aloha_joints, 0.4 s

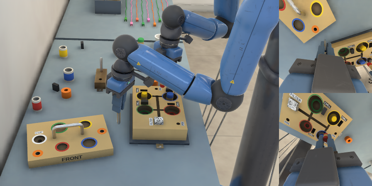R joints -40 -19 135 0 -111 -4, 265 -63 141, 8 5 -100, 69 -72 1, 17. L joints -20 0 113 1 -107 -10, 422 89 113, 9 -5 -100, -50 -87 0, 11. Torso joints 795. Base. Camera 398 1070 827, -4 -83 -56, -100 2 4
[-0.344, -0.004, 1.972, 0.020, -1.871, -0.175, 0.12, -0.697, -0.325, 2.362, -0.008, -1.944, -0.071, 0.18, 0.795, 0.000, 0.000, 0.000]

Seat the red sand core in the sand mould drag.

[-0.345, -0.004, 1.973, 0.020, -1.871, -0.174, 0.00, -0.966, -0.234, 2.233, 0.007, -1.898, -0.055, 0.00, 0.795, 0.000, 0.000, 0.000]
